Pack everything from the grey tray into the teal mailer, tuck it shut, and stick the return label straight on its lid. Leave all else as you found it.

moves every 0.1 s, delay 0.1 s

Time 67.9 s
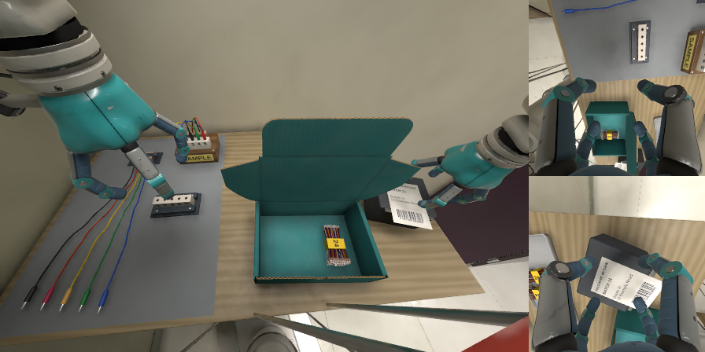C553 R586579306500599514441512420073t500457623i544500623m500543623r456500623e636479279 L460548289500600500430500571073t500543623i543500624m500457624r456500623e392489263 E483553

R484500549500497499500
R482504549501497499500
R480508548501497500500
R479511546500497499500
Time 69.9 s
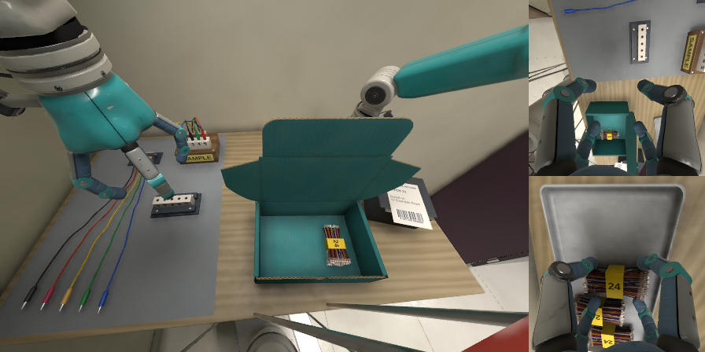C553 R564602355500599514451512414066t500461623i540500623m500540623r460500623e599505301 L460548289500600500430500571073t500543623i543500624m500457624r456500623e392489263 E483553

Rt500505500i502500500m500502500r505500500
Rt500503499i494500499m500494499r504500499
Rt500508497i485500497m500484496r511500496
R501497498t500513495i477500494m500476493r519500494
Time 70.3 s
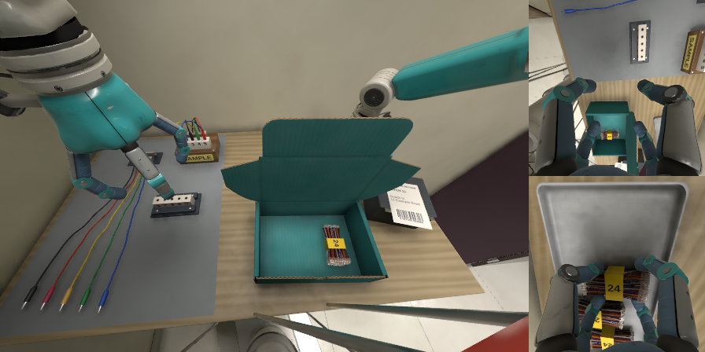C553 R564603355500599514451513414057t500468624i539500623m500539623r467500623e599506301 L460548289500600500430500571073t500543623i543500624m500457624r456500623e392489263 E483553

R502480496t500514495i477500493m500477493r519500493
R504462492501501500500
R511459479501502500500
R519467464500502500500i479501494
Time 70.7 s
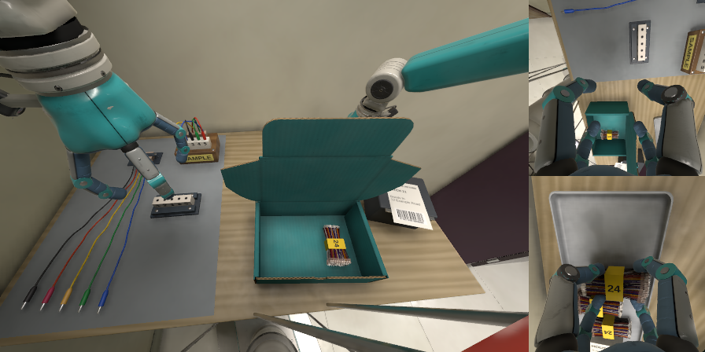C553 R565595353500599515451513414053t500470623i537500623m500536623r468500622e605501300 L460548289500600500430500571073t500543623i543500624m500457624r456500623e392489263 E483553

R523474456499503500500i479501494r518501494
R524478454499503500500
R523480453500503500500
R522481452500503501500
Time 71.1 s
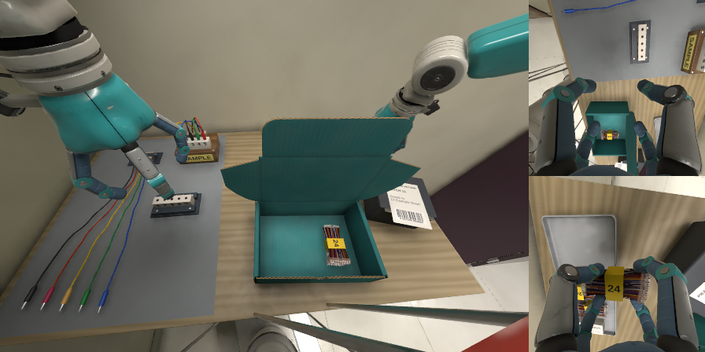C553 R576583334502599515447513416053t500470623i537500623m500536623r468500622e626487290 L460548289500600500430500571073t500543623i543500624m500457624r456500623e392489263 E483553

R521484450500503501500
R520488449499502500500
R518493447499502500500
R515498447500503500500i479501494m501478494r518501494
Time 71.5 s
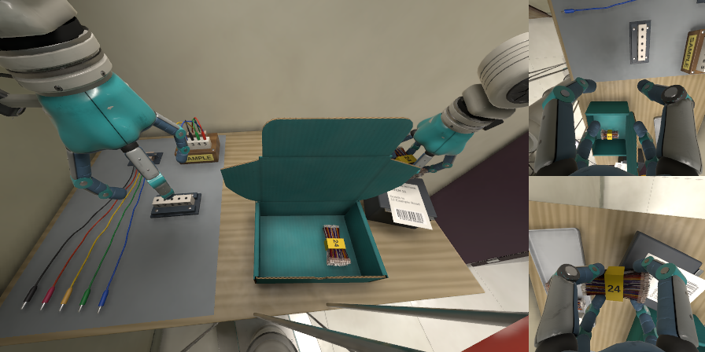C553 R583577315501599515444513418053t500470623i537500623m500536623r468500622e634480281 L460548289500600500430500571073t500543623i543500624m500457624r456500623e392489263 E483553

R510503446500503500500i479501494m501478494r518501494
R504507446500503500500i479501494m501479494r518501494
R490508451500503500500i479501494m501479494r518501494
R473506458500503500500i479502494m501479494r518502494e496531495
